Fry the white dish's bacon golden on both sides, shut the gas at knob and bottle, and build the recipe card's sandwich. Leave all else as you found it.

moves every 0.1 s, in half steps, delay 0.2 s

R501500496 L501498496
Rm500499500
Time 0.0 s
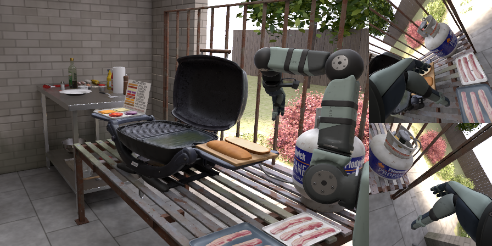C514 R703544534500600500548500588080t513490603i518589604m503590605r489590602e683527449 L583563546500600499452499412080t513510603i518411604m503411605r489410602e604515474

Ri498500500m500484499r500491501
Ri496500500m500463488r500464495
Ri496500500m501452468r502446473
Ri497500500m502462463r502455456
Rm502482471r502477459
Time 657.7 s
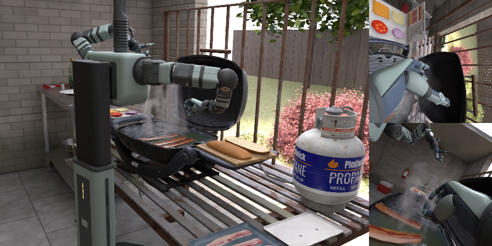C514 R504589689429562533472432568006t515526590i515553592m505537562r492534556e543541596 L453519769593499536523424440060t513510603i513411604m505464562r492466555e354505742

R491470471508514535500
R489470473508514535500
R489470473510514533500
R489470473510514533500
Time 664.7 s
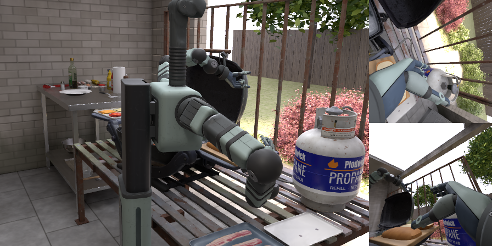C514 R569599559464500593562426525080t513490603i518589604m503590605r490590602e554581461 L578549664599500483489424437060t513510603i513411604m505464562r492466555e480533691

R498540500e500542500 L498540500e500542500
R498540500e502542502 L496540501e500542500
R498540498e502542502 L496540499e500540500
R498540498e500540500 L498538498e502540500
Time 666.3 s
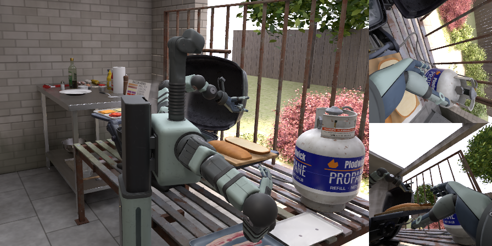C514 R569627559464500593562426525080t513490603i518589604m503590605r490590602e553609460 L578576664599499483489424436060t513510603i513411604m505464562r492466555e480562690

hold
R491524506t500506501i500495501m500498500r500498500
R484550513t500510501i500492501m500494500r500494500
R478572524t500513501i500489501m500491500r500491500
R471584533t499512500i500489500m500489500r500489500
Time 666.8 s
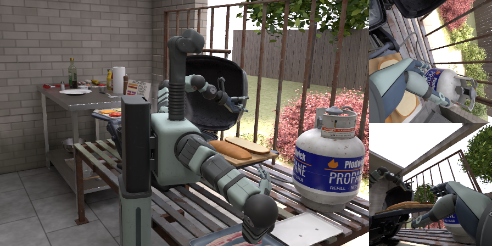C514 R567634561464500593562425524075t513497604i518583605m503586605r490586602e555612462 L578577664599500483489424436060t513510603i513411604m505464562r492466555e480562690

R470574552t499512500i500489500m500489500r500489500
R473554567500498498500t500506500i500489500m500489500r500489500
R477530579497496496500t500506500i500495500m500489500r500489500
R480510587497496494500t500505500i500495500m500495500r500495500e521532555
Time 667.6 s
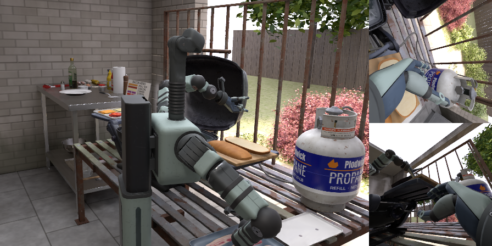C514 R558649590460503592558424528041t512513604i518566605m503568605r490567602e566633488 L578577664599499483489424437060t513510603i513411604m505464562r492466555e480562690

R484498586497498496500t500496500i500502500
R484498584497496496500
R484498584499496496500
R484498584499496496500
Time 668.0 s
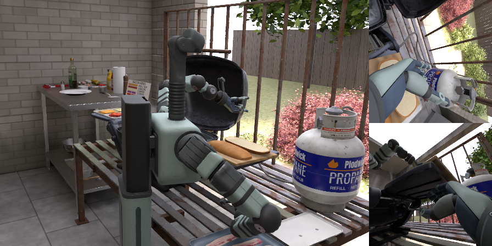C514 R554649612457506590555422531038t513514604i518565605m503565605r490566602e570637503 L578577664599500483489424437060t513510603i513411604m505464562r492466555e480562690

R485498582497496494500e499516567
R487498579497498494500
R490496573497498494500
R495494566497496492500
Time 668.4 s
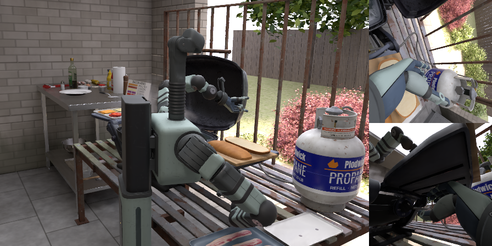C514 R552649628455508589552421533040t513513604i518565605m503565605r490566602e570641519 L578577664599500483489423437060t513510603i513411604m505464562r492466555e480562690

R500494559497496492500
R501494553499496492500
R502492546499496492500
R503494540497498492500
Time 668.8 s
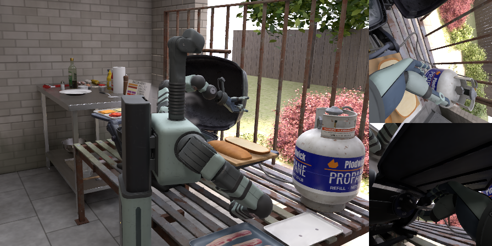C514 R551648643453513587545419537040t513513604i518565605m503565605r490566602e569640531 L578577664599499483489424437060t513510603i513411604m505464562r492466555e480562690

R502496522
R499498506
hold
hold
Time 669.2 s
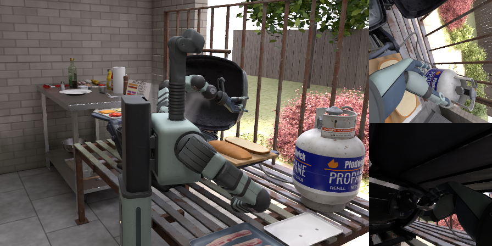C514 R552648647453515587543418538040t513513604i518565605m503565605r490566602e569638536 L578577664599499483489424437060t513510603i513411604m505464562r492466555e480562690

hold
R489500506504496499500t500502500i500498500m500498500r500498500
R478500514506492499500t500505500i500495500m500495500r500495500
R475498518506492499500m500495500
R475498518508494499500t500504500i500496500m500495500r500495500
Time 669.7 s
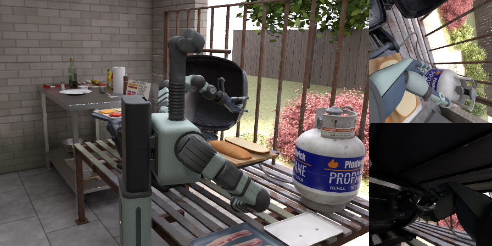C514 R549648649450514586542417537037t513514604i518564605m503564605r490564602e568639538 L578577664599499483489424437060t513510603i513411604m505464562r492466555e480562690

R476498516508494501500t500504500m500499500
R478498514506494501500t501518496i500490498m500495499
R487498508t500501500i500499500m500499500
Rt501508498i500495499m500496499
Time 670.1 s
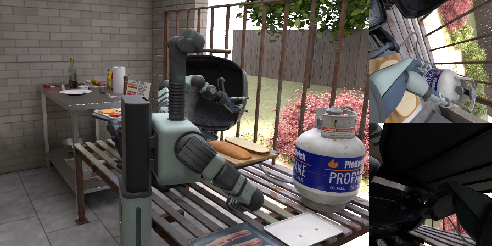C514 R545648653447510584540416535028t513519604i518560605m503560605r490560602e563642544 L578577664599499483489424437060t513510603i513411604m505464562r492466555e480562690

Rt499492502i500504501m500502500
hold
R498500498
R496500501
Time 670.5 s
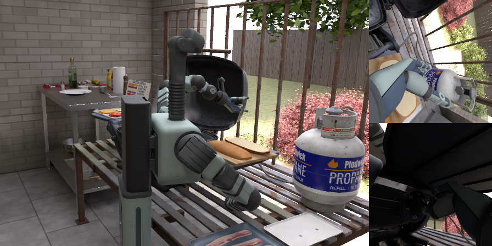C514 R544648654446509584540415535020t513524604i518556605m503558605r490559602e563642545 L578577664599499483489424437060t513510603i513411604m505464562r492466555e480562690

R494498501i500501500
R494498503
R494498503
R494498503
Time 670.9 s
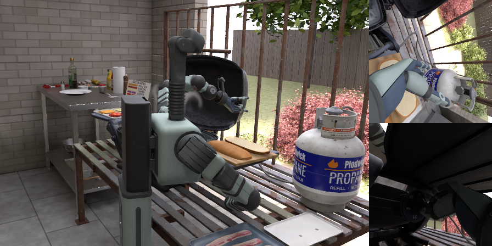C514 R543648654446509584540415535027t512519605i518559605m503560605r490559602e563642545 L578577664599499483489424437060t513510603i513411604m505464562r492466555e480562690

R494498503
R494498503
R494498503
R498500498
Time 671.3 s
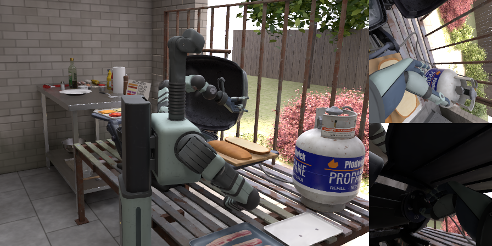C514 R542648655446509584540415535027t512519605i518559605m503560605r490559602e562642546 L578577664599499483489424437060t513510603i513411604m505464562r492466555e480562690

R503500493
hold
hold
hold
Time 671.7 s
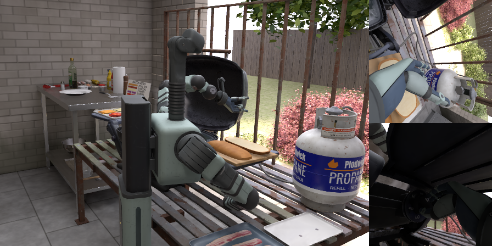C514 R542648655446509584540415535027t512519605i518559605m503560605r490559602e562642546 L578577664599499483489424437060t513510603i513411604m505464562r492466555e480562690

Rt501502500
Rt501505500i500496500m500496500r500496500
Rt500506500i500495500r500495500
Rt500505500m500496500
Rt500505500i500495500m500496500r500495500
Rt500505500i500495500m500496500r500495500
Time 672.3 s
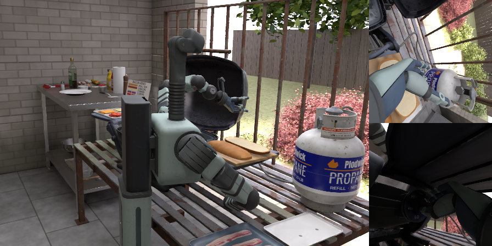C514 R542648655446509584540415535019t513524605i518556605m503556605r490556602e562642546 L578577664599499483489424437060t513510603i513411604m505464562r492466555e480562690

Rt500505500i500495500m500496500r500495500
Rt500505500i500495500m500495500r500499500
Rt500505500i500500499m500495500r500501500
Rt500504499i500497499m500499500r500499499
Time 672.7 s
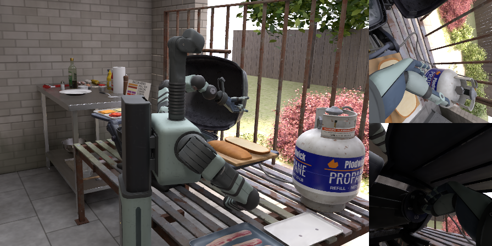C514 R543648655446509584540415535010t513529605i518551606m503552605r490552603e562642546 L578577664599499483489424437060t513510603i513411604m505464562r492466555e480562690

Rt502517493i499490496m500496498r500497499
Rt503528486i499483494m500492496r500496498
Rt505532482i499480491m501490495r500495498
Ri499480491m501490495
Ri499479491m501489495r500496499
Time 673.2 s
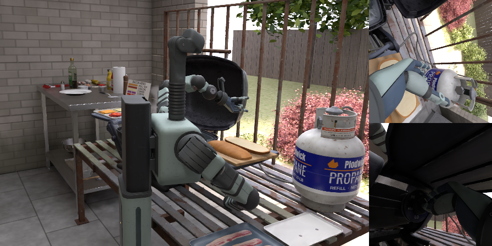C514 R542648655446509584540415535006t513532604i518550605m504551605r489551601e562642546 L578577664599499483489424437060t513510603i513411604m505464562r492466555e480562690

hold
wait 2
R497498496497496507500
R499498496494494515500
R500498498492492524500
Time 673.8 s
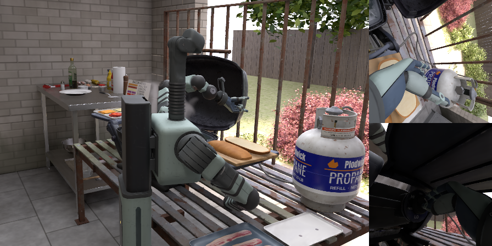C514 R543648655445509583541416536006t513532604i519550606m504551605r489551602e562642546 L578577664599499483489424437060t513510603i513411604m505464562r492466555e480562690

R498500498489490530500t504532482
R498500498488488535500
R498502498488488535500e492510489
R498502498488488535500
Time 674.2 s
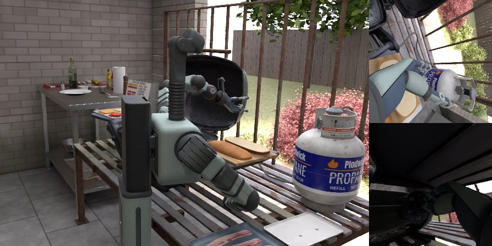C514 R543648655439503579555429545006t513532604i519550606m504551605r489551601e562643545 L578577664599499483489424437060t513510603i513411604m505464562r492466555e480562690

R497502496488488535500
R497502496490488536500
R497504496490490536500
R495504497488492537500
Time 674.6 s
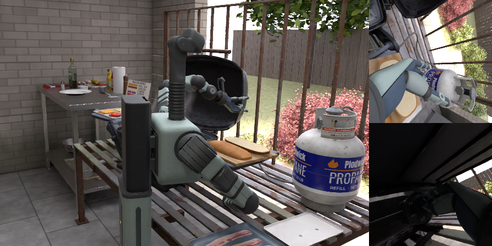C514 R543648655433491574568452556006t513532604i519550606m504551605r489552602e561645543 L578577664599499483489423437060t513510603i513411604m505464562r492466555e480562690

R495504495488492537500
R495504495490492536500
R495504495490494536500i497478489
R495504495490496538500
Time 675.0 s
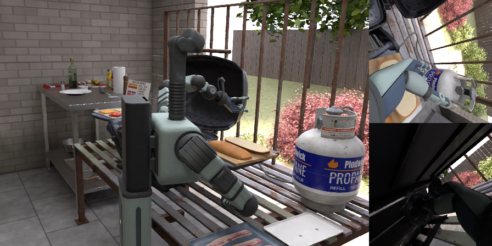C514 R543647656433481572574473561006t513532604i519550606m504551605r489552602e559646541 L578577664599500483489423437060t513510603i513411604m505464562r492466555e480562690

R493504495490496538500
R493504493490498538500e482520487
R493504493492498538500
R493504493492498536500
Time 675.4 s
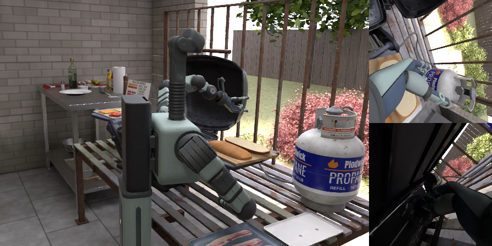C514 R543648656439469573577499563006t513532604i520550606m504551605r489552602e557649538 L578577664599500483489423437060t513510603i513411604m505464562r492466555e480562690

R493504493492498534500
R493504493493498530500
R493504493494498523500t506530483r502492497
hold
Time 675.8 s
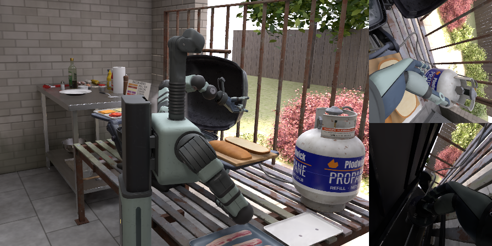C514 R543647655448459575575520563006t511532604i520549606m504553605r489556603e555652537 L578577664599499483489424437060t513510603i513411604m505464562r492466555e480562690

R493504495
hold
Rm500487494r500492497
hold
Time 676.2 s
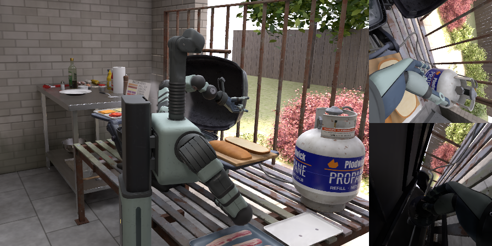C514 R543647655450458576574525563006t511532604i520549606m504553605r491556603e554652536 L578577664599499483489424437060t513510603i513411604m505464562r492466555e480562690

hold
hold
Rt508530483r500493498
hold
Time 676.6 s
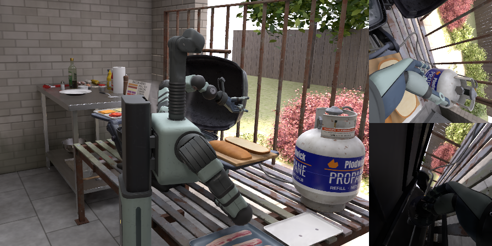C514 R543647655450458575574525563006t511532604i520549606m505553605r491557602e554652536 L578577664599500483489423437060t513510603i513411604m505464562r492466555e480562690

R498498498500500500500
hold
hold
Rt509531483
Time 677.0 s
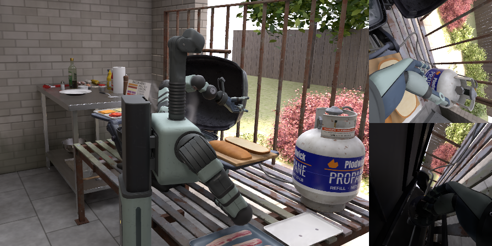C514 R543647656450458576574524563006t511532604i520549605m505552605r490556602e554652536 L578577664599499483489424437060t513510603i513411604m505464562r492466555e480562690

R500498498500500500500
hold
hold
hold
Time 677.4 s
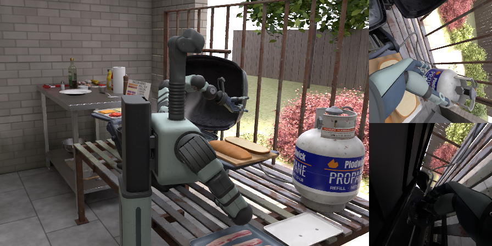C514 R543647656449459576574524563006t511532604i520549605m505552605r490556602e554652536 L578577664599499483489424437060t513510603i513411604m505464562r492466555e480562690

Rt510531482
Rt506519492i497488495m499493497r500496499
Rt500502500i500499500m500499500r500499500
Rt500499500i500501500m500501500r500501500
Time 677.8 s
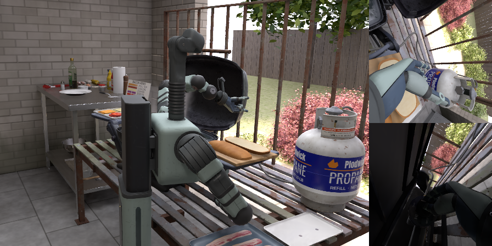C514 R543647656449459576574524563006t512531604i519549605m505552605r490556602e554652536 L578577664599499483489424437060t513510603i513411604m505464562r492466555e480562690

Ri501501500
Rt501500500m500501500r500502500
Ri500501500m500501500
Rt501496500i501504500m501505500r500505500
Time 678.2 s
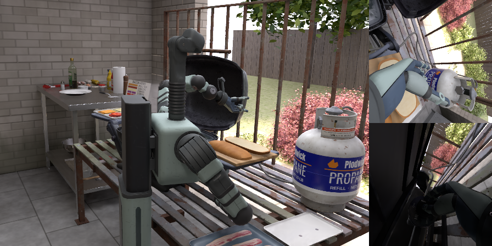C514 R543647656450459576574524563011t511529605i520551606m505554605r490558602e554652536 L578577664599499483489424437060t513510603i513411604m505464562r492466555e480562690

Rt501490499i500509499m500509500r500508500
Rt501489499i499508500m499508500r500507500
Rt501493500i498505500m498504500r499503500
Rt501498500m499499500r499499500
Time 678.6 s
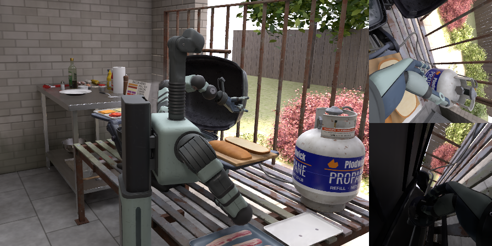C514 R543647656450458576574524563025t512522604i520557605m505561605r490565602e554652536 L578577664599499483489424437060t513510603i513411604m505464562r492466555e480562690

hold
Rt500501500m500497500r500497500
Rr500497500
Rr500497500
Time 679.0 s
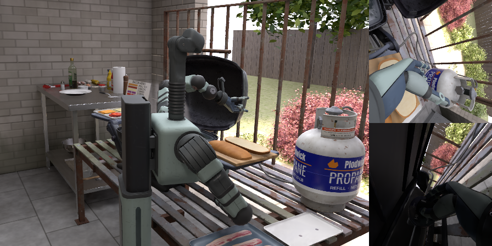C514 R543647656450458576574524563027t513520604i518559605m504560605r489564602e554652536 L578577664599499483489424437060t513510603i513411604m505464562r492466555e480562690

Rr500497500
Rm500499500
R501500494r500498500 L503500495t500494501i500507501
R507502481501498504500 L523504492t500490501i500511501
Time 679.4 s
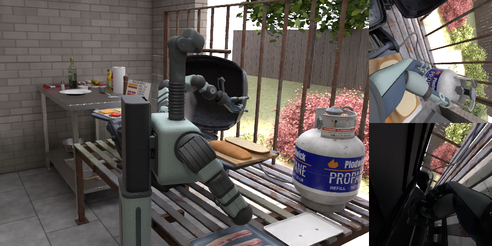C514 R543647656450458576574524563026t513520604i518559605m504559605r489560602e554652536 L578577664599499483489424437060t513510603i513411604m505464562r492466555e480562690

R516504465500498502500 L549510488t500488501i500513501
R523504454503500491500 L574516481t500494500i500507500
R522502450503502483500 L589520477t500495500i500505500
R514500453504504473500 L593522476i500504500
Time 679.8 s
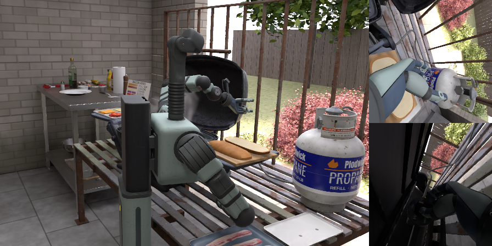C514 R546648649449459575574523563026t513520604i518559605m504558605r489559602e557651531 L588579662599500483489423437043t513499605i513424605m505464562r492466555e488556688

R507500456505504467500i499500500 L593522476t500493501i500508501m500500499r500500499
R503500457506504463500 L595522476t500497500i500501500m500500501r500500501
R501502457506506463500 L595522476i500499500
R503500455506506463500e508492466 L596522478m500500501r500500501
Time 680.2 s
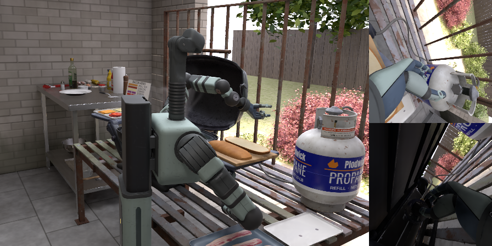C514 R549649640443469576579503561026t513520604i518559605m504558605r489559602e561648523 L609585657599500483489423437035t513494605i513430605m505464562r492466555e506551680

R503500455506506464500 L594522478t500501500
R502500451506506464500 L591522477e580520458
R503500447506506464500 L585520478
R504500440506508464500 L568516482
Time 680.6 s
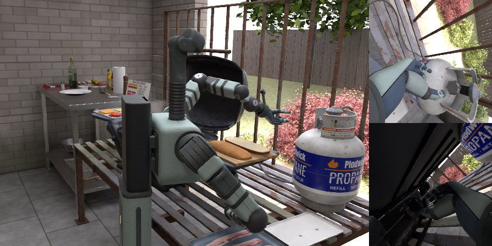C514 R549650630440482578579479557026t513520604i517559605m504558605r489559602e564646515 L630590652599500483489423437037t513495605i513427605m505464563r492466556e524552671

R506498430508508464500 L546508486500500500500
R510498415507510466500 L521504492
R514498402508512472500
R517498396508514476500e483474414
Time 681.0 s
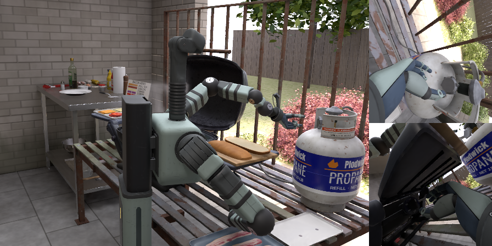C514 R552650612443496582574454549026t513520604i517559605m504558605r489559602e566641502 L642593650599500483489423437037t513495605i513427605m505464563r492466556e533555665

R519498393509514478500e476474415
R518496391509514480500
R517498394507514483500
R519498393507514481500 L498498500
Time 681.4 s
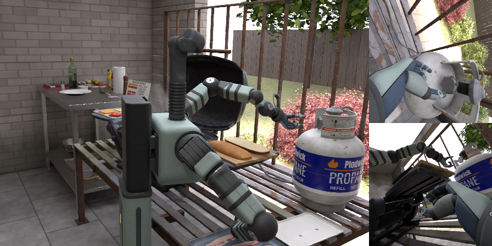C514 R556650589452499588570439537026t513520604i517559605m504558605r489559602e561635483 L642593649599500483489423437037t513495605i513427605m505464563r492466556e533555665

R519492395507514481500
R522474403507512483500
R522452415506508487500
R522426439505504493500e473440446
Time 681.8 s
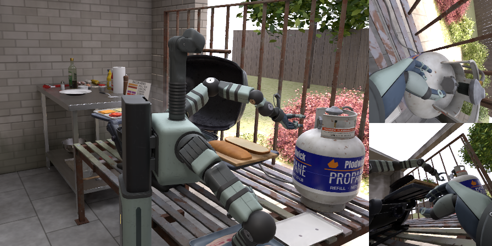C514 R561647569460501592565430528026t513520604i517559605m504558605r489559602e555626469 L642593649599500483489423437037t513495605i513427605m505464563r492466556e533555665

R522414462502502498500
R516424477
R510446486
R505472495
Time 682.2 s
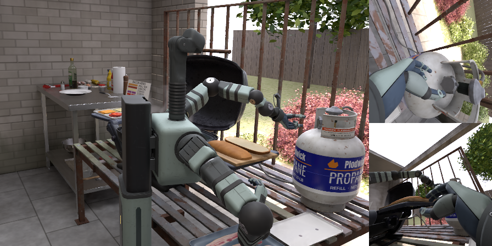C514 R566630559463501593563427526026t513520604i517559605m504558605r489559602e550613459 L642593649599500483489423437037t513495605i513427605m505464563r492466556e533555665

R500490500
hold
hold
hold
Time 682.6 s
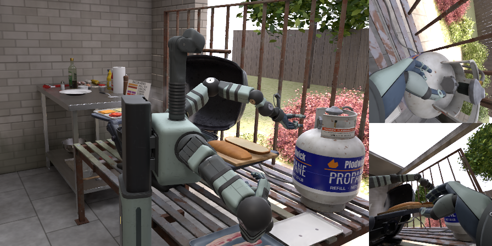C514 R566628558463500593563427526026t513520604i517559605m504558605r489559602e549610458 L642593649599500483489423437037t513495605i513427605m505464563r492466556e533555665

hold
R498500502 L496498503
L497498505
hold
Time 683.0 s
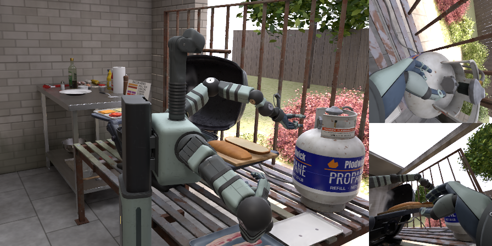C514 R566628558463500593563427526026t513520604i517559605m504558605r489559602e549611458 L642593650599500483489423437037t513495605i513427605m505464563r492466556e533555665

hold
L500498500
L512500498494500501500
L530502495486500502500
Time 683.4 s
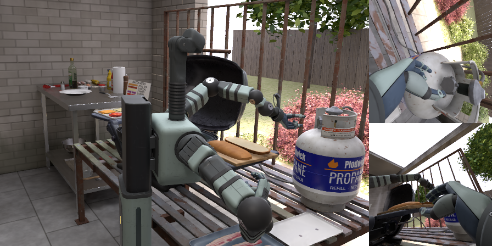C514 R566628558463500593563427526026t513520604i517559605m504558605r489559602e549611458 L642593650599500483489423437037t513495605i513427605m505464563r492466556e533555665

L545502492480500503500
L555504489476502504500
L551502491480502503500
L539500493488500502500
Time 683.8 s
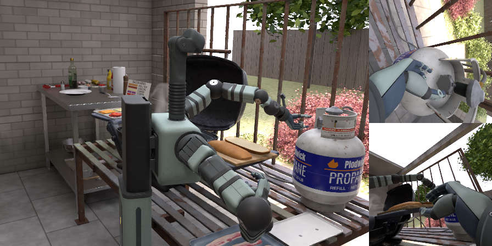C514 R566628558463500593563427526026t513520604i517559605m504558605r489559602e549611458 L651594648598500483491415448037t513495605i513427605m505464563r492466556e539559661

L530498495
L524498496
L512498500
hold
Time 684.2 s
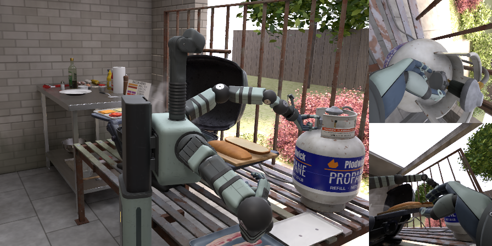C514 R566628558463500593563427526026t513520604i517559605m504558605r489559602e549611458 L659594646598500483492413452037t513495605i513427605m505464563r492466556e544562654

L496500503
hold
hold
hold
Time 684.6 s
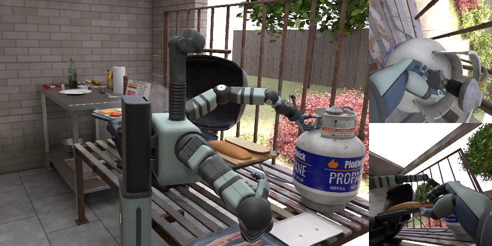C514 R566628558463500593563427526026t513520604i517559605m504558605r489559602e549611458 L660594646598500483492413452037t513495605i513427605m505464563r492466556e545562654

Lt500497500i500504500
Lt500496500i500506500
Lt500496500
Lt500501500i500505500
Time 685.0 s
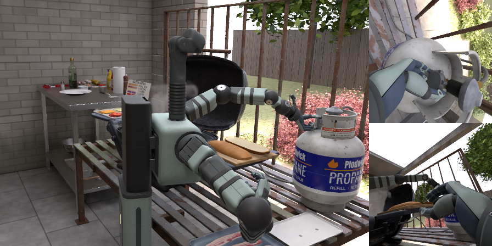C514 R566628558463500593563427526026t513520604i517559605m504558605r489559602e549611458 L660594646598500483492413452034t513494605i513430605m505464563r492466556e545562654

Lt500492500i500509500m500500499r500500499
Lt502472495i503527494m500500497r500500498
Lt504455486i505541484r500500497
Lt505451482i506544480m500500497
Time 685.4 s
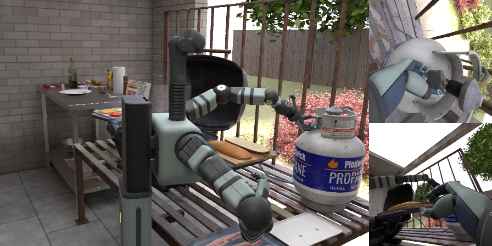C514 R566628558463500593563427526026t513520604i517559605m504558605r489559602e549611458 L660594646598500483492413452031t513493605i513434605m505463561r492466555e545562654

L496498503516500497500t505451480i506545477m500500497r500500498
L496498503547500492500i506546477r500500498
L496498503571500488500m500500497r500500498
L497500505579498485500t499454481r500500498
